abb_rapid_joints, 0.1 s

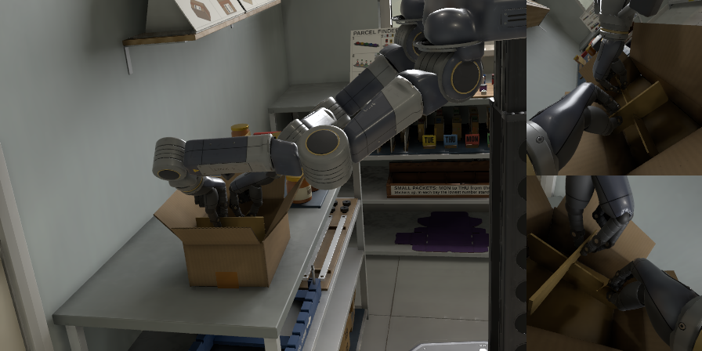R joints -11 55 -70 71 6 -91 84, 531 92 82, 13 -4 -99, 97 -21 14, 0, tips 16 38 124, 24 51 125, 8 51 125, -10 43 56, -22 42 51. L joints 27 71 -64 36 101 -95 -97, 577 182 118, -2 -11 -99, 24 96 -12, 0, tips 17 -38 124, 25 -51 126, 8 -50 125, -10 -43 55, -22 -42 50. Torso joints 550. Base. Camera 297 1455 668, 12 -94 -33, -99 -9 -11
T_ROB_R: MoveAbsJ [-10.9,55.4,-69.8,71.4,5.8,-91.4,83.7], vmax, fine, tool0;
T_ROB_R: g_MoveTo 0.0;
T_ROB_R: Set_thumb [15.9,38.3,124.0];
T_ROB_R: Set_index [24.4,51.4,125.4];
T_ROB_R: Set_middle [8.2,50.7,124.8];
T_ROB_R: Set_ring [-10.0,42.8,56.2];
T_ROB_R: Set_little [-22.1,42.2,50.8];
T_ROB_L: MoveAbsJ [26.7,71.3,-63.6,35.8,101.2,-95.4,-97.4], vmax, fine, tool0;
T_ROB_L: g_MoveTo 0.0;
T_ROB_L: Set_thumb [16.9,-38.4,123.9];
T_ROB_L: Set_index [24.8,-51.1,125.7];
T_ROB_L: Set_middle [8.4,-50.2,125.2];
T_ROB_L: Set_ring [-10.4,-43.2,55.5];
T_ROB_L: Set_little [-22.0,-41.9,50.5];
Set_torso [549.6];
Set_base [0.0,0.0,0.0];

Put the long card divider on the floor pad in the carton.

T_ROB_R: MoveAbsJ [-11.0,55.5,-69.7,71.1,5.9,-91.2,83.6], vmax, fine, tool0;
T_ROB_R: Set_thumb [18.3,57.6,116.6];
T_ROB_R: Set_index [22.0,43.5,122.1];
T_ROB_R: Set_middle [4.7,39.2,118.1];
T_ROB_R: Set_ring [-10.2,42.6,56.0];
T_ROB_R: Set_little [-21.8,42.2,50.8];
T_ROB_L: MoveAbsJ [25.9,70.4,-63.7,33.6,100.5,-94.7,-99.3], vmax, fine, tool0;
T_ROB_L: Set_thumb [18.4,-58.6,115.8];
T_ROB_L: Set_index [21.1,-41.3,121.7];
T_ROB_L: Set_middle [4.6,-38.6,118.4];
T_ROB_L: Set_ring [-10.6,-43.5,55.3];
T_ROB_L: Set_little [-21.6,-41.8,50.4];
Set_base [-0.1,-0.1,0.0];
